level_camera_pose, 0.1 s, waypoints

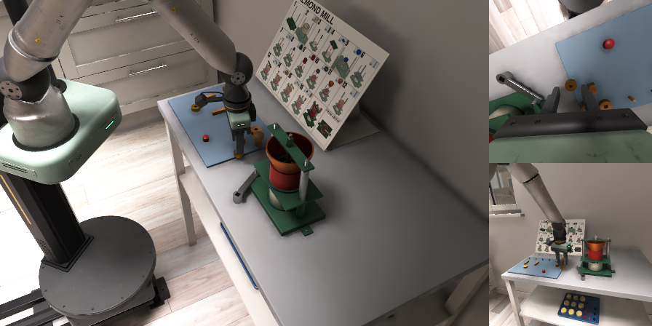R -26 751 825, -1 100 -1, -19 0 98, 42. Camera 806, -1 71 71, 100 1 0
R494688456499600499481500598042

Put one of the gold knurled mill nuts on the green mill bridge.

R494690456
